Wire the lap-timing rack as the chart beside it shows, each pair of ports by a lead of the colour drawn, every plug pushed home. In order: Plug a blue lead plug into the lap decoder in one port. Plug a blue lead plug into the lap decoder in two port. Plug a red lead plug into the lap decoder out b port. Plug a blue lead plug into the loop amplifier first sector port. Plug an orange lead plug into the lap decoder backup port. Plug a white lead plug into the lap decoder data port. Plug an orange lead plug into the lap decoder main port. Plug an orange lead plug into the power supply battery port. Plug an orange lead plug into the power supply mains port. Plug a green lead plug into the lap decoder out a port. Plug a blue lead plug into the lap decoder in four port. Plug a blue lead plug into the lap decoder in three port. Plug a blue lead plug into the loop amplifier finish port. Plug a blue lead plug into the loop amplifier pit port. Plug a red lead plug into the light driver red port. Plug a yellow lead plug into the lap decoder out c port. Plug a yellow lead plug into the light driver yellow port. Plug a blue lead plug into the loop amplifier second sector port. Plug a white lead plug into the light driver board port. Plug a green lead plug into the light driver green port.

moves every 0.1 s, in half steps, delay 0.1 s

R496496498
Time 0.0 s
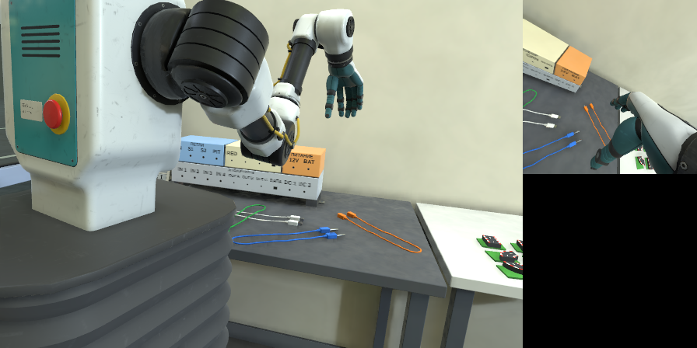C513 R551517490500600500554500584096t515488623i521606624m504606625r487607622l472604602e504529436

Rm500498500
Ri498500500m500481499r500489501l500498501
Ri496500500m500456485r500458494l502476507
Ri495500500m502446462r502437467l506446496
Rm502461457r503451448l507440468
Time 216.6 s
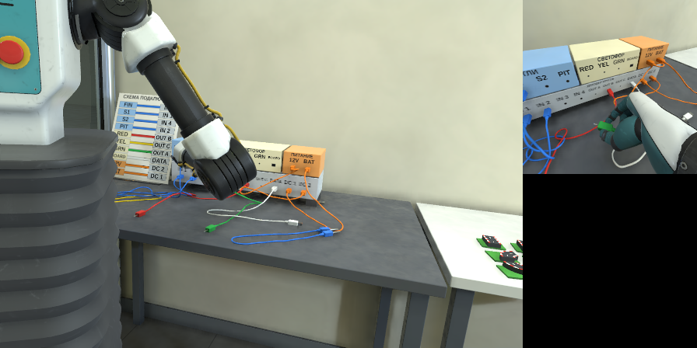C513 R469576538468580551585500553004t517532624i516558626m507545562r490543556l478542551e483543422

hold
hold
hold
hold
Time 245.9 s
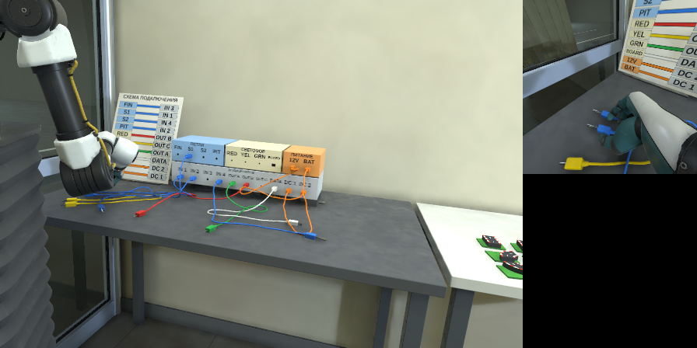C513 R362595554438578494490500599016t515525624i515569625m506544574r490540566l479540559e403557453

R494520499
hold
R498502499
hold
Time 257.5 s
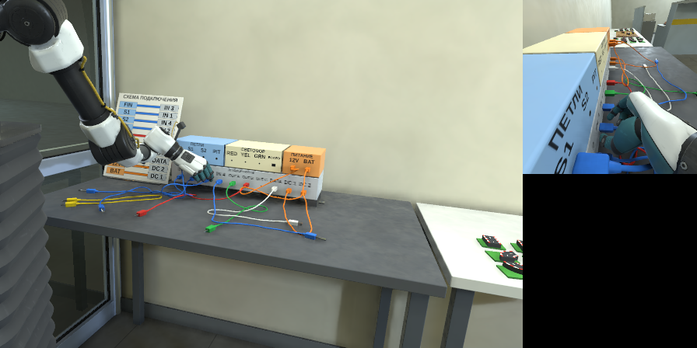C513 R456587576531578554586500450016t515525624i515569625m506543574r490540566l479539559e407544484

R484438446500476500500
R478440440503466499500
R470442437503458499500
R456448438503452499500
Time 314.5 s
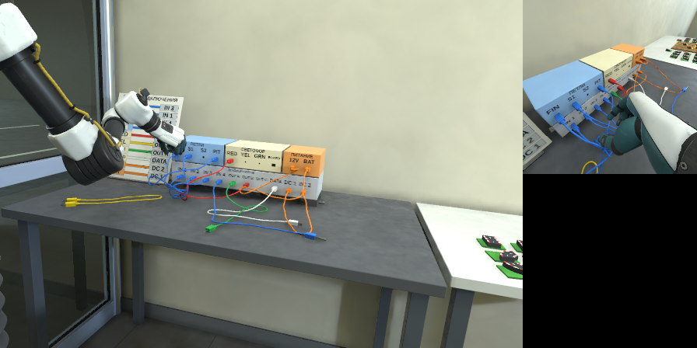C513 R431559552492580560599500513016t515525624i515569626m506543574r490540566l479539559e411545442

hold
hold
R463514489500474500500
R423530479500450500500
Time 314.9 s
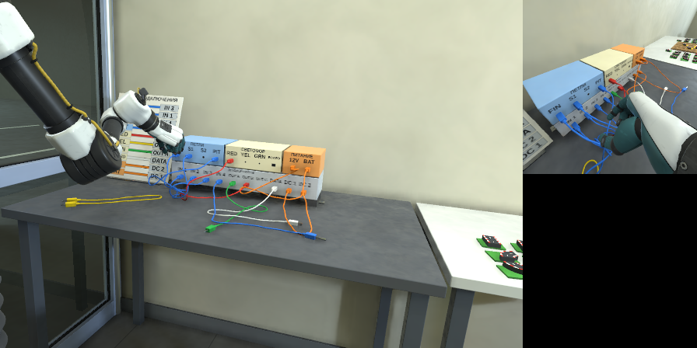C513 R431559552492580560599500513016t515525624i515569626m506543574r490540566l479539559e410545442

R408538473500438500500
R412536473502438501500
R416536475502438501500
R415538477501438503500
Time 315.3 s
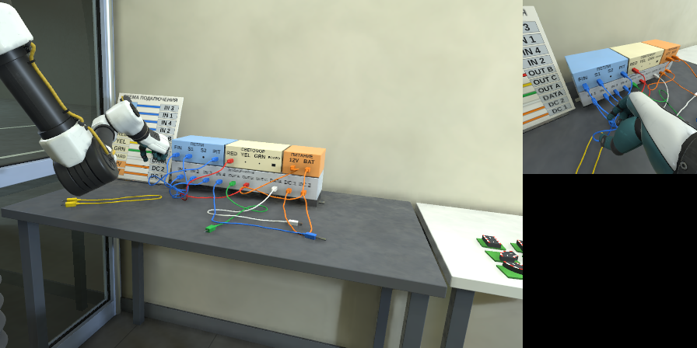C513 R414566547471580552587500550016t515525624i515569626m506543574r490540566l479539559e412548431

R412538478501436503500
R412536478502436501500
R412536478502436501500
R412536478501438503500
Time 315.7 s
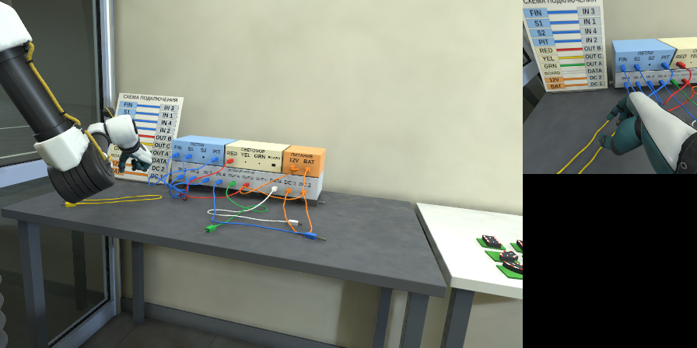C513 R395575542450580534557500582016t515525624i515569626m506543574r490540566l479539559e413550425

R409538479501438503500
R409536479499438502500
R411536480499438502500
R415534481499440502500
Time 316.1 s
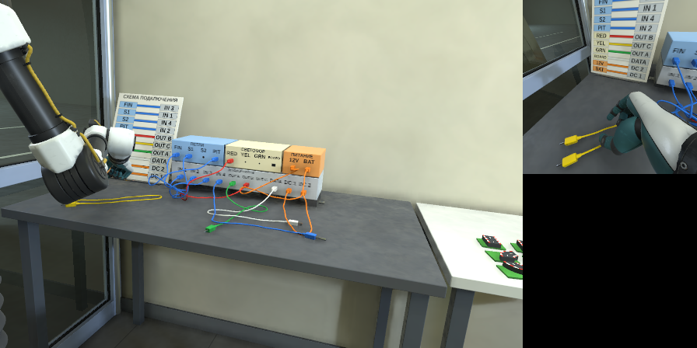C513 R377583537440579510516500599016t515525624i515569626m506543574r490540566l479539559e408551428

R443520488502460501500
R478504495502484501500
hold
R499496497
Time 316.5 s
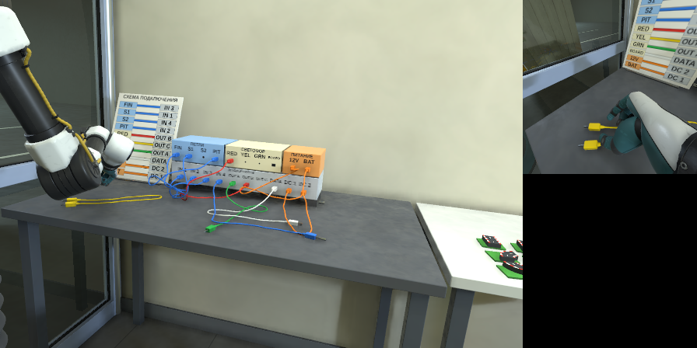C513 R365589534439579492488500599016t515525624i515569626m506543574r490540566l479539559e403551433

hold
hold
R496498500
R496498500
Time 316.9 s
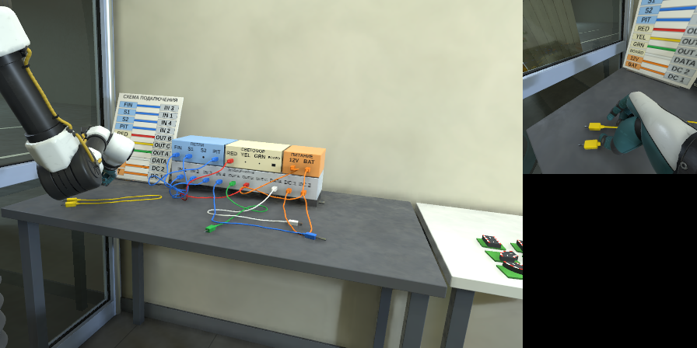C513 R365588534439579492488500599016t515525624i515569626m506543574r490540566l479539559e403551433

hold
hold
R482508504500486500500
R468518510500472500500
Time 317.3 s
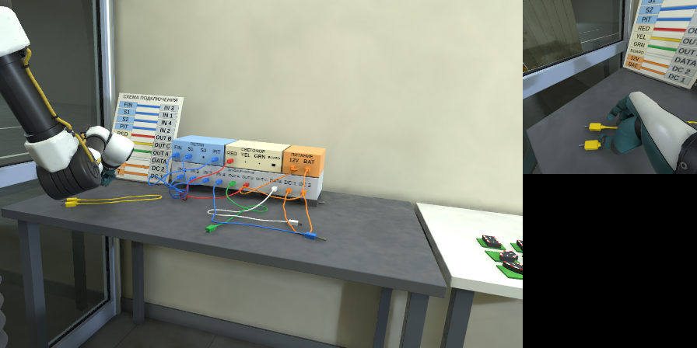C513 R365589534439579492488500599016t515525624i515569626m506543574r490540566l479539559e403552433

R460522515500464500500
R462524511501466498500
R470526505501478498500
R479526498
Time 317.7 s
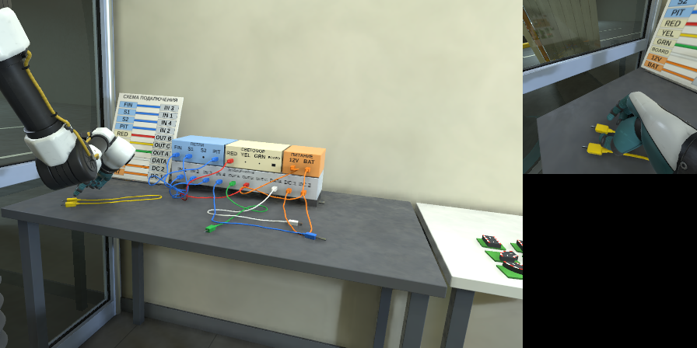C513 R359593536441579480468500595016t515525624i515569626m506543574r490540566l479539559e396549444

R489524494
R496518495
R499510497
hold
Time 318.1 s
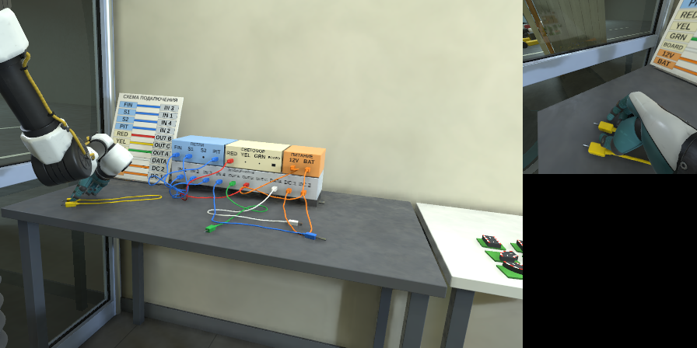C513 R355599536443579477462500593016t515525624i515569626m506543574r490540566l479539559e393549446

hold
Rt499504500i500494500
hold
Rt499504500i500494499
Rt500504500i501493500
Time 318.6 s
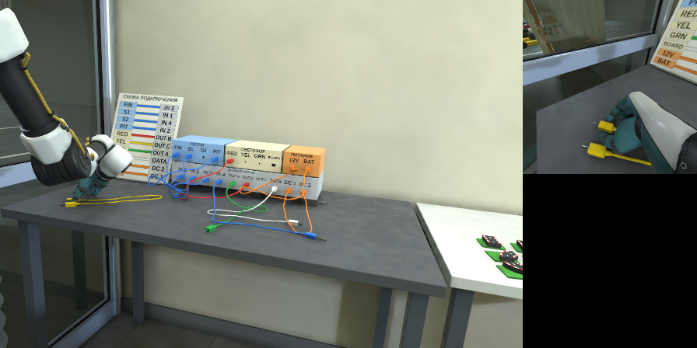C513 R355600536443579477462500593013t515526624i515566626m506543574r490540566l479539559e393549446

hold
Rt499504500i500495500
Rt499504500i500495500
Rt499504499i500495498
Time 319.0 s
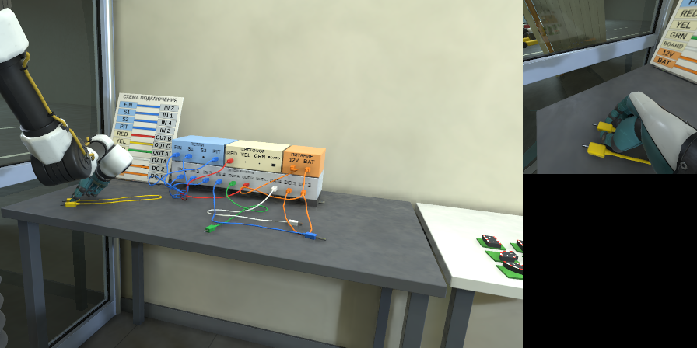C513 R355600536443579477462500593006t516530624i516559626m506543574r490540566l479539559e393549446

Rt500509497i502489496m500500498r500501498l500501498
Rt501515495i503484494m500500497r500500497l501500497
Rt500511496i502490496m500500497l501501497
Rt500507498i501494498m500500497r500500497l501501498
